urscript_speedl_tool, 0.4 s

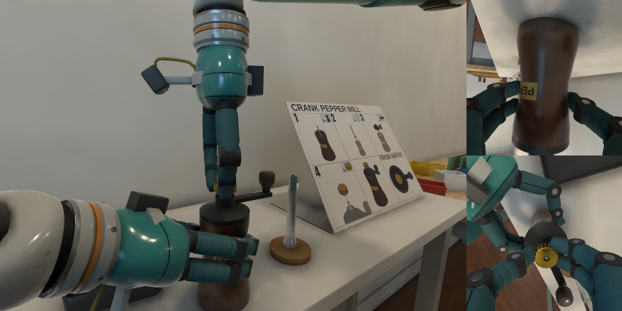R -12 77 258, 0 100 1, -18 -1 98, 16, tips 0 -17 145, 12 15 145, -12 19 146. L -16 153 257, 57 41 71, -78 0 63, 47, tips 0 31 145, 12 -31 146, -12 -34 147. Base. Camera 229, 0 17 99, 100 0 0

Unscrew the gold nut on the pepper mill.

speedl(in_tool([-0.002, -0.001, 0.000, 0.01, 0.01, -2.23]), a=5) # right
rq_move(253) # right
set_thumb([0.000, 0.000, 0.000]) # right
set_index([0.000, 0.000, 0.000]) # right
set_middle([0.000, 0.000, 0.000]) # right
speedl(in_tool([0.000, 0.000, 0.000, 0.00, 0.00, 0.00]), a=5) # left
rq_move(190) # left
set_thumb([0.000, 0.000, 0.000]) # left
set_index([0.000, 0.000, 0.000]) # left
set_middle([0.000, 0.000, 0.000]) # left
set_base([0.000, 0.000, 0.000])
